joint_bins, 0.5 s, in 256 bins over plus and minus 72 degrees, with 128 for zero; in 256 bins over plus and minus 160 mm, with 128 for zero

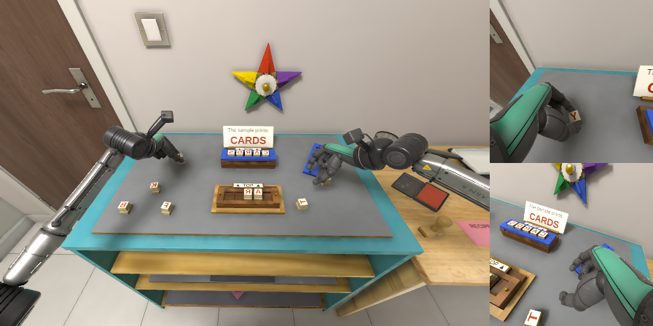R joints 49 65 -49 111 -112 47 -135, 528 -186 76, -3 47 -88, 100 6 0, 28, tips 15 17 124, 15 76 126, 6 44 74, -10 40 66, -22 39 60. L joints 32 36 -20 103 25 -71 66, 610 235 61, 25 -40 -88, -85 -53 0, 7, tips 15 -30 125, 15 -60 125, 7 -44 66, -9 -41 58, -21 -39 53. Torso joints 237. Base. Head 1 36. Camera 145 2 473, 73 2 -69, 2 -100 0

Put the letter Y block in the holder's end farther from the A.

127 130 130 112 148 124 101 74 128 128 128 128 128 128 128 128 128 128 128 128 128 128 128 123 131 123 153 139 121 122 0 128 128 128 128 128 128 128 127 126 127 127 127 127 126 127 128 128 128 128 128 128
